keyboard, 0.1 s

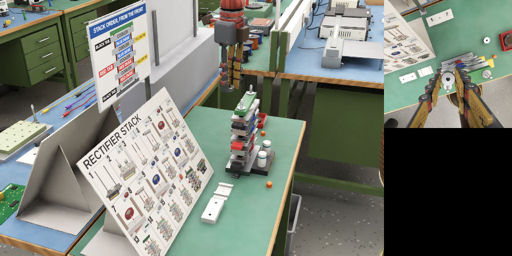R 94 425 1047, -2 100 1, 61 0 79, 28. Camera 703, -1 48 88, 100 2 0

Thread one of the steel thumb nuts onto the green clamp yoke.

> d9 s8 q2 x27
